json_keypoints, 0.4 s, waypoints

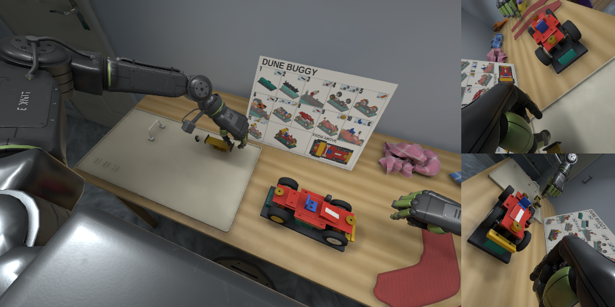R 405 -308 107, 23 21 -95, 19 95 26, 0, tips 21 44 80, 17 48 125, 6 43 75, -10 40 66, -22 39 60. L 466 167 108, 12 1 -99, -4 100 1, 10, tips 15 -29 124, 15 -65 125, 7 -43 74, -10 -40 66, -22 -39 60. Base. Head 22 55. Camera 89 27 624, 53 22 -82, 38 -93 0
{"right": {"points": [377.2, -333.1, 221.1, 402.8, -317.2, 104.6, 406.5, -298.2, 109.7], "thumb": [20.8, 44.3, 80.4], "index": [17.4, 47.9, 124.6], "middle": [5.7, 43.1, 74.6], "ring": [-9.8, 40.3, 66.2], "little": [-22.4, 39.0, 59.6]}, "left": {"points": [451.9, 166.1, 227.0, 465.5, 182.0, 107.9, 466.6, 152.4, 107.7], "thumb": [15.2, -29.4, 124.1], "index": [15.2, -64.8, 125.2], "middle": [6.7, -43.3, 73.9], "ring": [-9.8, -40.0, 65.8], "little": [-21.6, -39.1, 59.6]}, "base": [0.0, 0.0, 0.000], "head": [0.388, 0.955]}

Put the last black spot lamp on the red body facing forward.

{"right": {"points": [377.4, -332.6, 221.7, 403.0, -316.8, 105.1, 406.7, -297.8, 110.2], "thumb": [20.9, 43.7, 79.7], "index": [17.4, 48.0, 124.6], "middle": [5.9, 43.6, 74.9], "ring": [-9.8, 40.3, 66.1], "little": [-22.4, 39.0, 59.5]}, "left": {"points": [478.4, 321.8, 203.4, 500.1, 339.0, 85.7, 501.9, 309.1, 85.5], "thumb": [15.3, -29.2, 124.1], "index": [14.7, -64.5, 125.2], "middle": [6.6, -43.4, 74.0], "ring": [-9.8, -39.9, 64.9], "little": [-21.4, -39.1, 59.7]}, "base": [-0.1, -0.1, 0.000]}
